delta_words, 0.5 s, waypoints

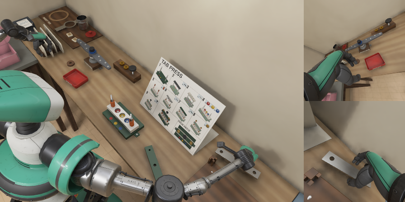R 398 1013 498, 0 100 0, 63 0 78, 56, tips 15 12 124, 23 82 125, 6 82 125, -10 40 66, -21 39 59. L -557 807 1016, 0 100 0, -53 0 -85, 35, tips 15 -22 124, 23 -72 126, 7 -72 125, -10 -40 66, -21 -39 59. Base. Camera 1064, 0 77 64, 100 0 0

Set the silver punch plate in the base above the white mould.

R down 10 tipaway 0 close 10t500507500i500495500m500495500r500499499l500500500 L right 0 close 1t500500500i501500500m500500500r500500500l499500500 B500500500
